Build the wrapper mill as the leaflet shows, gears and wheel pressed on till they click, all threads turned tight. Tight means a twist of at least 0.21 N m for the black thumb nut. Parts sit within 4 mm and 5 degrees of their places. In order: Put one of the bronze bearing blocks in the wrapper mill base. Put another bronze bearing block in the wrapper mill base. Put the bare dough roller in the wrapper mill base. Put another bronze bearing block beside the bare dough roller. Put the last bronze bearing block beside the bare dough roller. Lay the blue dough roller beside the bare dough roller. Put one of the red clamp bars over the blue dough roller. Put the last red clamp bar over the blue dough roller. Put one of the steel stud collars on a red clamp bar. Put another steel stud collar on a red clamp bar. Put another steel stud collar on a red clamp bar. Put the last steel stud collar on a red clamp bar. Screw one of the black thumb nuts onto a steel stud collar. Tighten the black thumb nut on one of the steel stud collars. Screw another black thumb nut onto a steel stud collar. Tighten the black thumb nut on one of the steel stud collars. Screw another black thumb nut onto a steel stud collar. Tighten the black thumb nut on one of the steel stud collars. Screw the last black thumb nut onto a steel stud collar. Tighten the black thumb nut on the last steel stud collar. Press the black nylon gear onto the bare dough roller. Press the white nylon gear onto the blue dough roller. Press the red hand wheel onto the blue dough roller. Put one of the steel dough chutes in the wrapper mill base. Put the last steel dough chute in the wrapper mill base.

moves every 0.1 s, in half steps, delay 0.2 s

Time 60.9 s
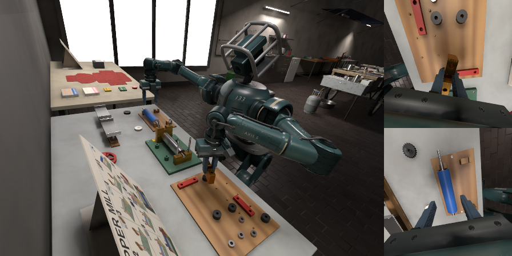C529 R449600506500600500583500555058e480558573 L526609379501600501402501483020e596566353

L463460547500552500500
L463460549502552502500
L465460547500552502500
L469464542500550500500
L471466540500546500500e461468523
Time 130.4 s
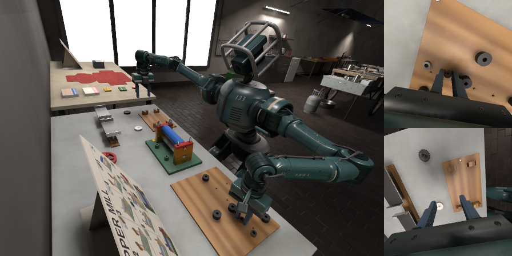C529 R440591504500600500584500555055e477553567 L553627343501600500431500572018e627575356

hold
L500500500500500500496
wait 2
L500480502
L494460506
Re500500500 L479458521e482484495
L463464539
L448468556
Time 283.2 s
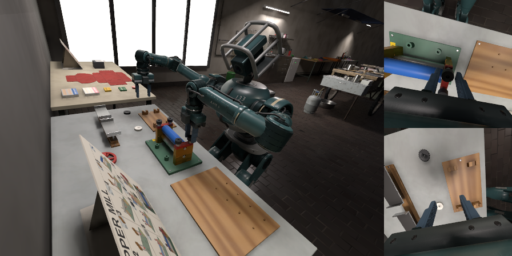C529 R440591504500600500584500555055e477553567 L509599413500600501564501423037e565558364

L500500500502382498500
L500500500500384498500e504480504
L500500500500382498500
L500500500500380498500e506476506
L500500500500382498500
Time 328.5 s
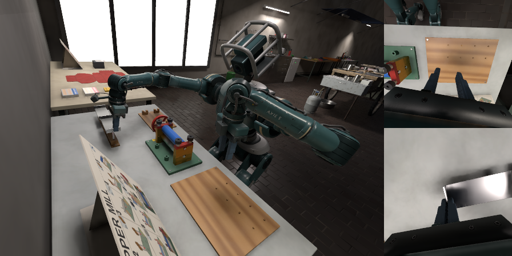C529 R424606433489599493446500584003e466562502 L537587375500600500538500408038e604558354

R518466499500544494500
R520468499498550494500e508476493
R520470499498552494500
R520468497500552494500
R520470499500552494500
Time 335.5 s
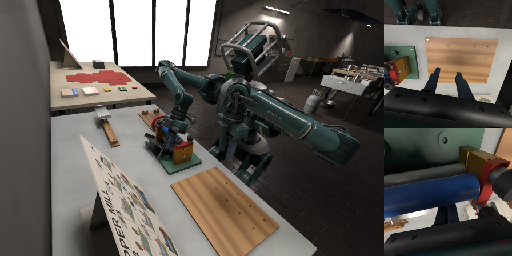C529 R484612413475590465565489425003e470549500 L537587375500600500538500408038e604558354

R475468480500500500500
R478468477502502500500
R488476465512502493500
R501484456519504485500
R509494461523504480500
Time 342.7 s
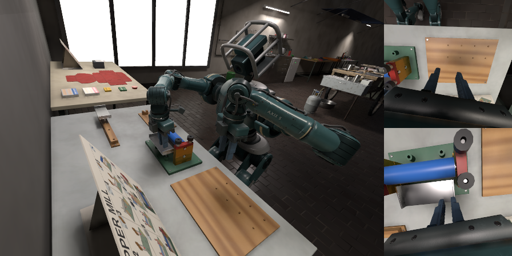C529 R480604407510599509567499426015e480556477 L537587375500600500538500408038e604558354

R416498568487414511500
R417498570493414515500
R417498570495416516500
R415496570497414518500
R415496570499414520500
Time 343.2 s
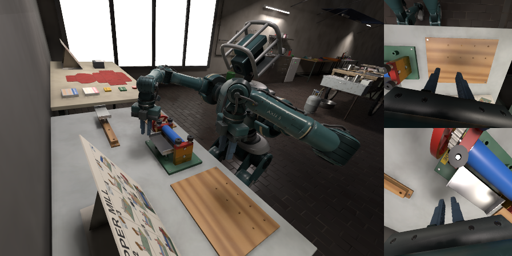C529 R458604426496600499600504495015e467556501 L537587375500600501538500408038e604558354

R416498568502416522500e489502579
R415498570506416524500
R417496570508416526500
R415496570510416525500
R414496568512418527500
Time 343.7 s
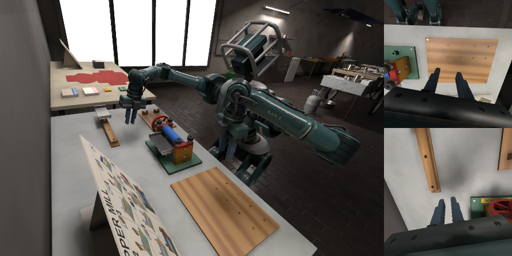C529 R434603445481598489571521567015e463557523 L537587375500600501538500408038e604558354

R414496568514418529500
R417496570518420531500
R419496570520424533500
R422496564520428533500
R432496555518436529500
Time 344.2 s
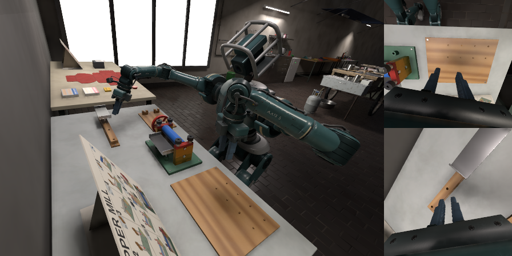C529 R411602464467592480496520598015e464561541 L537587375500600501538500408038e604558354

R451498540511454521500
R470498524507472514500
R487500511505486508500
R496500504
hold
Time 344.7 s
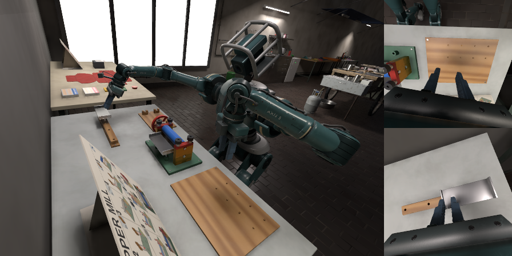C529 R395601477458587473447501584015e466564549 L537587375500600500538500408038e604558354

hold
hold
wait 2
R509514485500500498500
R518528471
R518536473e495504490
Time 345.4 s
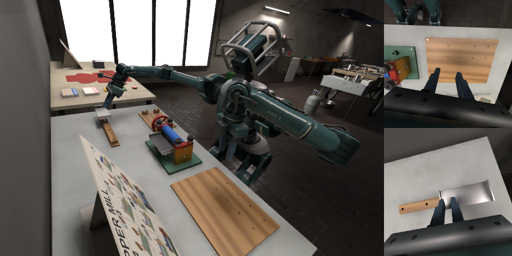C529 R394601478458586473445500584015e466565549 L537587375500600500538500408038e604558354

R513538483e495504492
R505534492500500498500
R502530498
R500516500
hold
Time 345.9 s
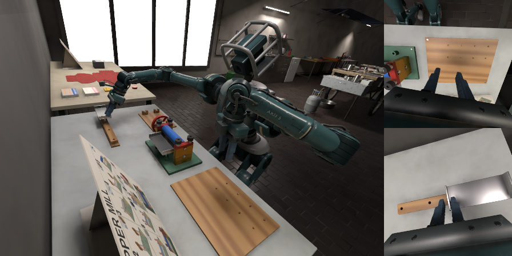C529 R398611472459587473445500584015e465566547 L537587375500600500538500408038e604558354

hold
R500500500500500500485
hold
hold
hold
hold
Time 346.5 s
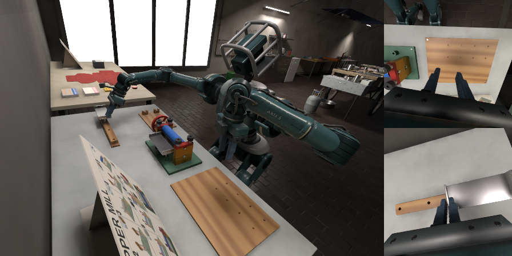C529 R398612473459587473445500584004e465567548 L537587375500600500538500408038e604558354

hold
R500476500
R502450498
R512440493
R529446488
R555456480
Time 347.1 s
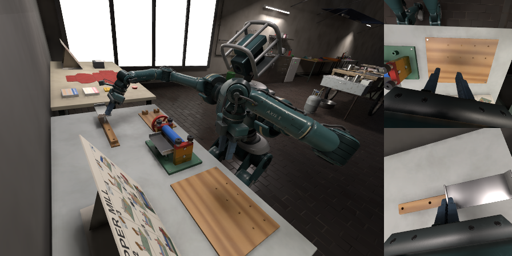C529 R398607473460587473445501584003e465565547 L537587375500600500538500408038e604558354

R576464473
R590466466
R594466465
R594468465e504474496
R596466463e503468488
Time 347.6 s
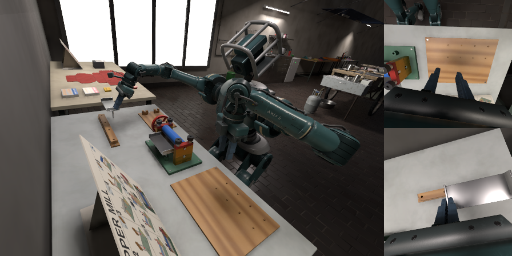C529 R414596466459587473445501584003e466561549 L537587375500600500538500408038e604558354

R596466463
R596466463
R594466463
R596466463500500502500
R594466463
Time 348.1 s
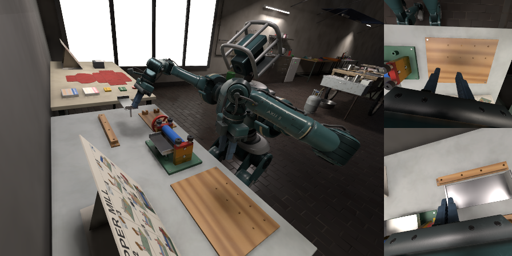C529 R441587457459587473445500584003e467553545 L537587375500600500538500408038e604558354

R594468465
R596474465500498500500e510458447
R598482463e514456441
R600490461
R600496463
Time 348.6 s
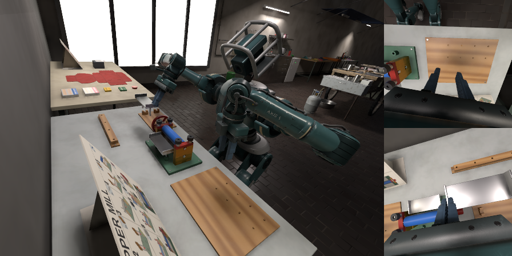C529 R467578447458587473445500584003e468543532 L537587375500600500538500408038e604558354

R598498463
R598498463
R592510466
R584522468e533478430
R578540471e533486430
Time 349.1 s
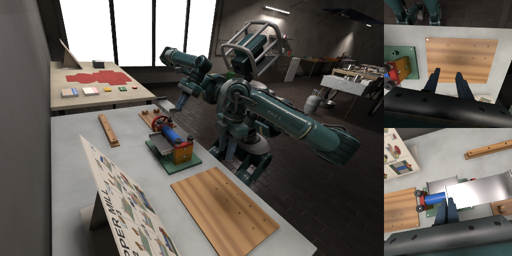C529 R495577436458587473445500584003e474534512 L537587375500600500538500408038e604558354

R578560473e533498426
R567572477
R551576482
R531572486
R513560489
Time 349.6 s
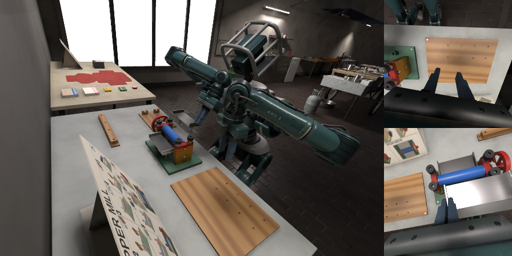C529 R516590428458587473445500584003e483532492 L537588375500600500538500408038e604558354

R495536488
R483516487
R485504493
hold
hold
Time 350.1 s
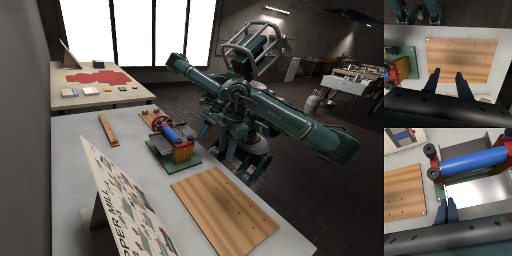C529 R519604425458587473445500584003e484537484 L537587375500600500538500407038e604558354

hold
R500498500
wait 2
R498498500
R494498498
R492500497
R492500495
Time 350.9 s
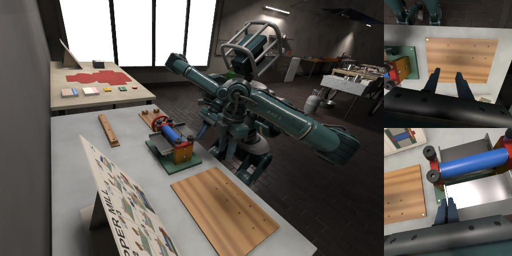C529 R518604424458587473445500584003e484538484 L537587375500600500538500408038e604558354

R492498495502498502500
R490498497
R490500497
R490500497
R492500497
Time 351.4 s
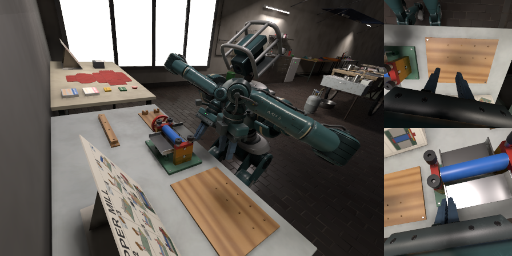C529 R515604423458587473444499583003e483538485 L537587375500600500538500408038e604558354

R494502496
R496506496
R498508498
R500508500
R502508502
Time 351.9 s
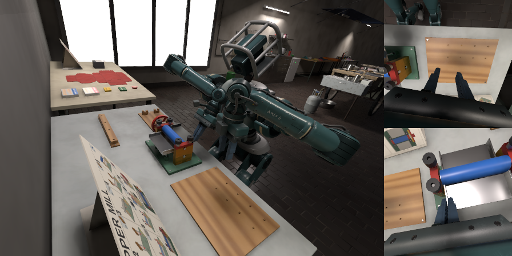C529 R513605422458587473444499583003e482539485 L537587375500600500538500408038e604558354

R502510502
R500512502
R500498500500500500500
hold
R498496500
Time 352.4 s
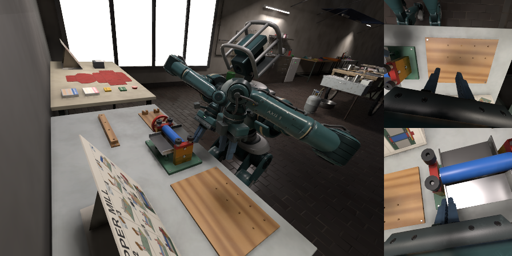C529 R514607422457586473444499583003e482540484 L537587375500600500538500408038e604558354

hold
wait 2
R498500502500500500500
R500500502
R500502502
R500502502
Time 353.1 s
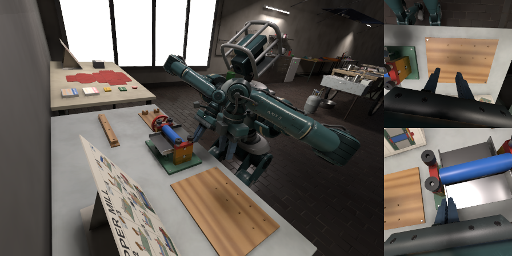C529 R513606422458587473445499583003e482540485 L537587375500600500538500408038e604558354

R498502502
R496500502
hold
R496500498
hold
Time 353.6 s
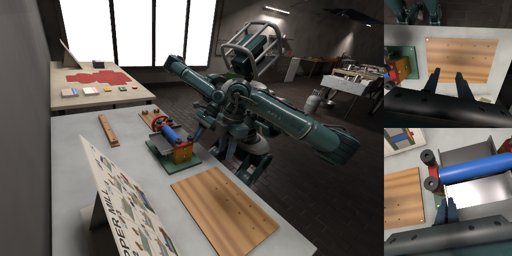C529 R513606422458587473445500583003e482540485 L537587375500600500538500408038e604558354

R498498498
R502498498
hold
R502498500
R502502500
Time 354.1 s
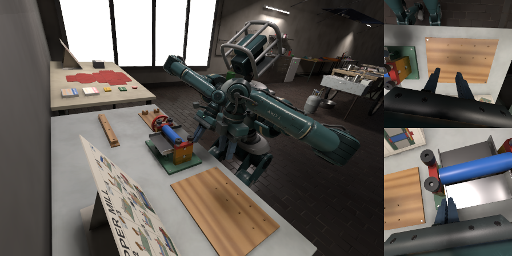C529 R513607422458587473445499583003e482540485 L537587375500600500538500408038e604558354

R500506502
R498510502
R498510500
R500510500
R500510500
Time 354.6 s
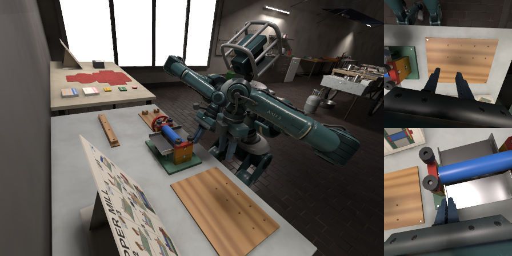C529 R513608422458587473445499583003e482540484 L537587375500600500538500408038e604558354

R500510500
R500508500
R500506500
hold
hold
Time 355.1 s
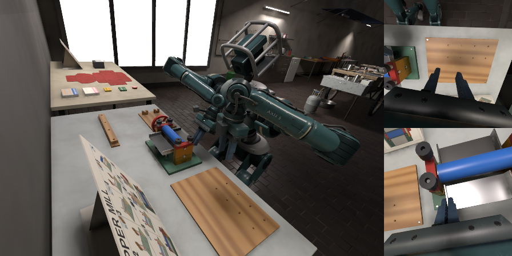C529 R513611422458587473445499583003e482542483 L537587375500600500538500408038e604558354

R498502500500500498512
R498500500
hold
hold
hold
hold
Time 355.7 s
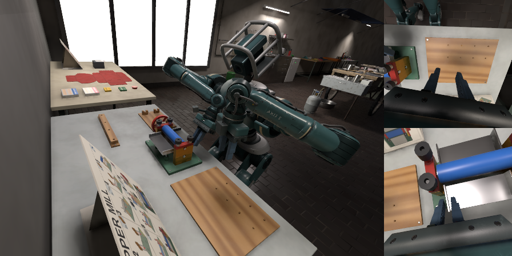C529 R513611422458587473445500583015e481542484 L537587375500600500538500408038e604558354

hold
R506478506
R513454509
R507448514
R493452519500500500540
R473466538500500500540
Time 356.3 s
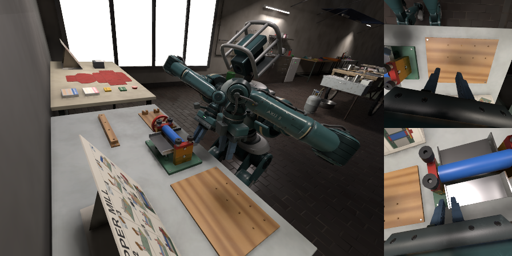C529 R514606423458587473445500583015e482539485 L537587375500600500538500408038e604558354

R456478557500500500540
R445486574500500500533
R439486580
R438486583
R437486581e478512616
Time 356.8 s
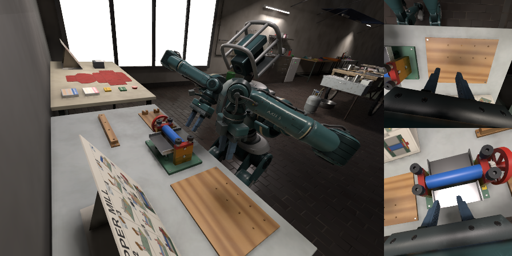C529 R506597436459587472444500583045e475537501 L537587375500600501538500408038e604558354

R437486581502502502500e486516619
R440488582e494528623
R438486583e503536626
R436486583e513544629
R437486581e524548619
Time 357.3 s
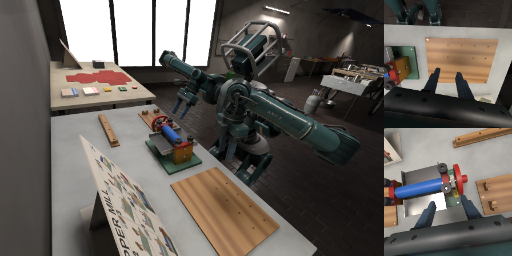C529 R489594458458587473445500583060e469542535 L537588375500600501538500408038e604558354

R439486580e534552610
R445488574
R452490563
R465492545
R476494530
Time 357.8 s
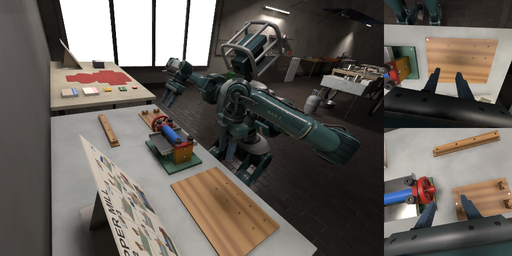C529 R472590480459587472444500583060e476556567 L537587375500600501538500408038e604558354

R489498515
hold
hold
hold
hold
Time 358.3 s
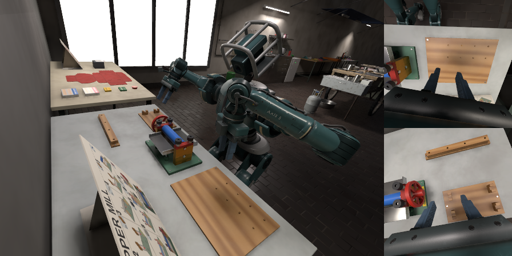C529 R467589488459587473445500583060e481561574 L537587375500600500538500408038e604558354

hold
hold
hold
hold
hold
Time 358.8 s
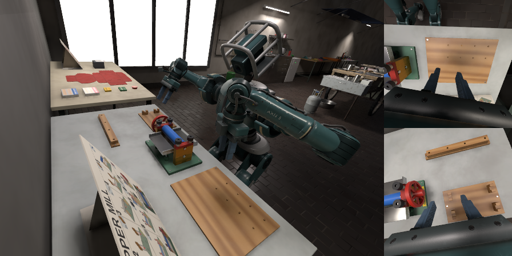C529 R467589488458587473445499583060e481561574 L537587375500600500538500408038e604558354

hold
hold
hold
hold
hold
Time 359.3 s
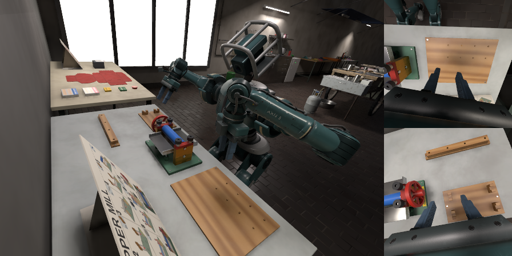C529 R467589488458587473445500583060e481561574 L537587375500600500538500408038e604558354

done
